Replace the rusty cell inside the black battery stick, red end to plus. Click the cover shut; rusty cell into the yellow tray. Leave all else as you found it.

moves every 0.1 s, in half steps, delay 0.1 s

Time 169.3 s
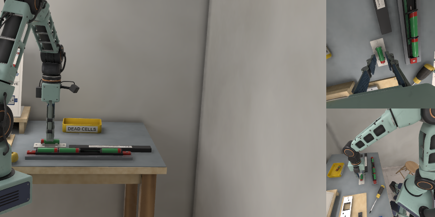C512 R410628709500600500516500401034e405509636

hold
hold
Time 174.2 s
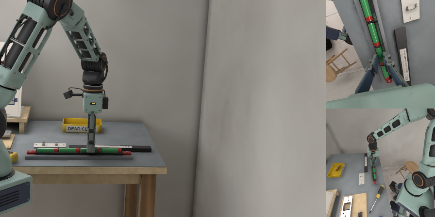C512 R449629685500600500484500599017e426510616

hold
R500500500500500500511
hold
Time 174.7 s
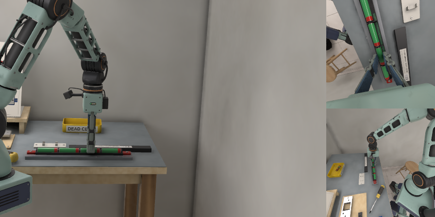C512 R449629685500600500484500599020e426510616

R500496500
R500488500
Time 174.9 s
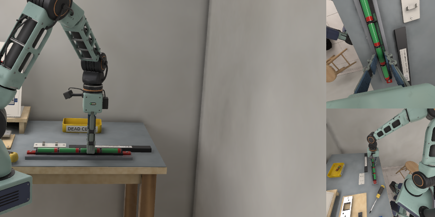C512 R449629685500600500484500599028e426510616

R503478506
R509468514
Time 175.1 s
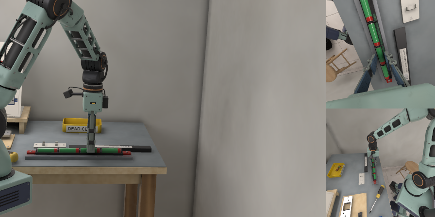C512 R449628685500600500484500599028e426509615

R521466532500500500520
R535476552
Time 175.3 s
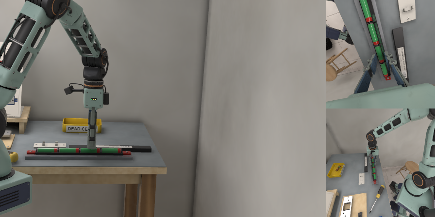C512 R449624686500600500484500599028e425509615

R545490568
R548500576500498500500
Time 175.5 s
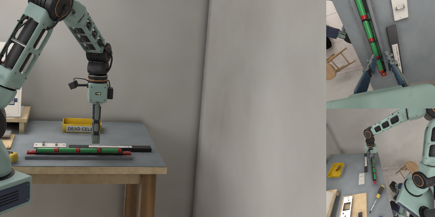C512 R453621692500600500484500599036e428511618

R543510568
R531520548
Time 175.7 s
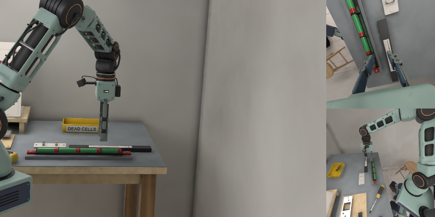C512 R458621700500600499483500599048e434516624

R518522527
R509518511
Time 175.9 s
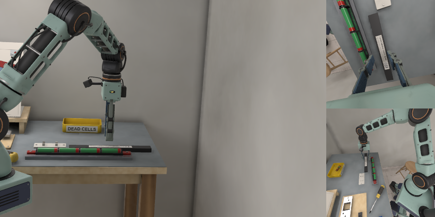C512 R462623706500600499483501599048e438521629

R501510504
hold
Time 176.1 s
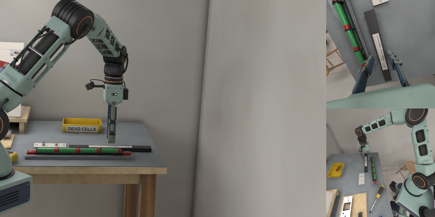C512 R463625707500600499483501599048e439522630

hold
hold
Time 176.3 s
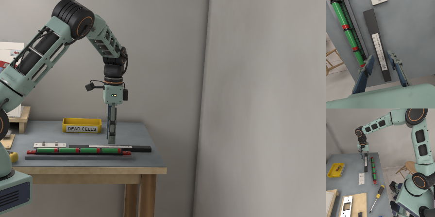C512 R463625708500600500483500599048e439522630

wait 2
R500506500
R500512500
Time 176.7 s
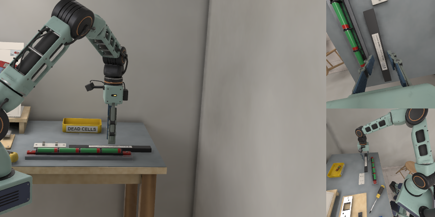C512 R463625708500600500483500599048e439522630

R501520499
R501524499
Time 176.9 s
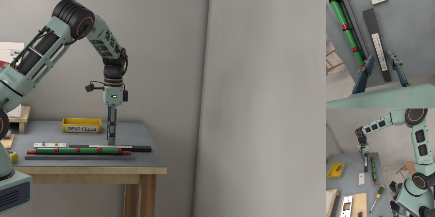C512 R463626708500600500483500599048e440522630

R500526500500502500500
R500522500
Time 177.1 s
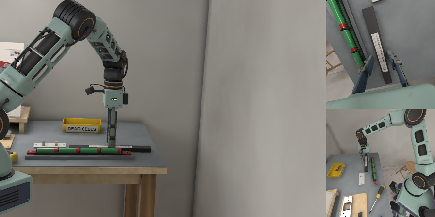C512 R463629707500600500483500599048e440523631

R500514500
R500508500
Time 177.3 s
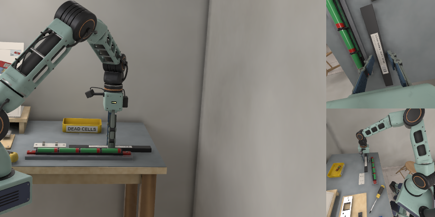C512 R463631707500600500484500599048e441524632

hold
hold
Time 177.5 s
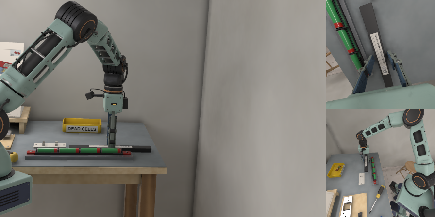C512 R463633707500600500484500599048e441524632

R500500500500500500460
R500500500500500500460
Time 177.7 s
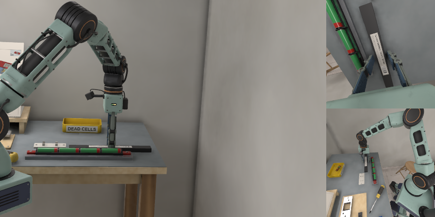C512 R463633707500600500484500599048e441524632

R500500500500500500460
R500500500500500500462
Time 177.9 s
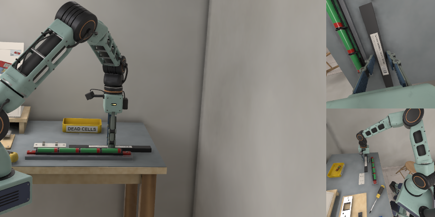C512 R463633707500600500484500599038e441524632

hold
hold
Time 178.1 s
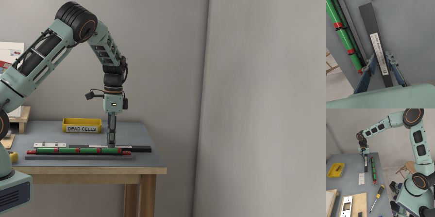C512 R463633707500600500484500599032e441524632

hold
hold
R500492500
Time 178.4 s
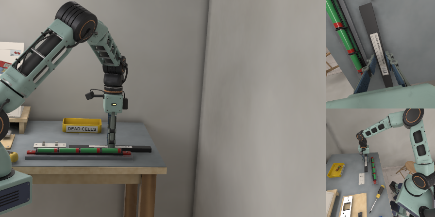C512 R463633707500600500484500599032e441524632

R500480500
R500460500
